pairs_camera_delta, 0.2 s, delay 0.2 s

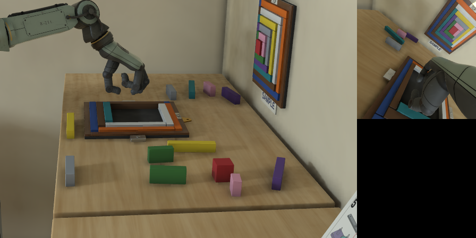R -152 -68 1671, -7 94 33, 99 2 14, 14, tips 22 33 129, 23 79 131, 8 53 85, -13 50 75. Base. Camera 542, 5 -94 -33

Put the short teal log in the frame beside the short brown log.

position x=+72 y=-41 z=+89 rotation rx=-0.3 ry=+2.5 rz=+0.5 grip=+1 thumb thumb_x=+0 thumb_y=+0 thumb_z=+0 index index_x=+0 index_y=-1 index_z=+0 middle middle_x=-1 middle_y=+0 middle_z=+5 ring ring_x=+0 ring_y=-1 ring_z=+4 | base forward=+0 left=+0 turn_left=+0.0
